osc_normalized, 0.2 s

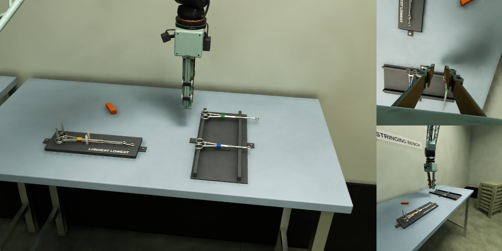R 799 -397 110, -1 1 -100, 100 1 -1, 35. Camera -389 -515 746, 85 8 -53, 11 -99 3

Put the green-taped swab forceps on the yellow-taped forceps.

[0.125, -0.273, -0.005, 0.000, 0.000, 0.000, 0.60]
